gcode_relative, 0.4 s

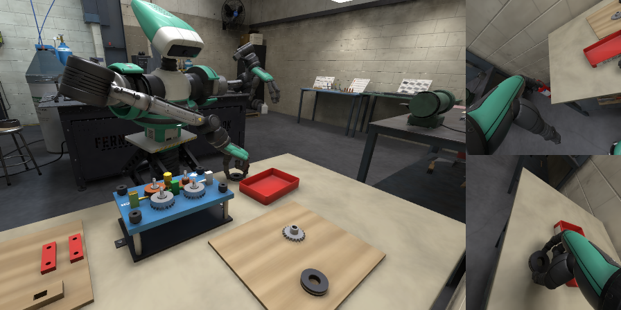R 439 -62 15, 0 0 -100, 68 74 0, 28, tips 15 17 124, 16 75 125, 6 45 63, -10 42 56, -22 42 51. L 378 228 252, 1 0 -100, -100 0 -1, 96, tips 15 12 123, 21 -106 124, 4 -106 125, -13 -107 122, -28 -104 102. Base. Camera 828 -694 383, -51 78 -36, 83 55 3

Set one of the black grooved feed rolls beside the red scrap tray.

T1 G91 G1 X0.2 Y-0.3 Z3.1 A0.0 B0.0 C0.0 S32.2
T1 M100 (thumb) -0.5 -12.5 1.2
T1 M100 (index) -0.7 12.1 1.3
T1 M100 (ring) 0.1 -1.6 0.3
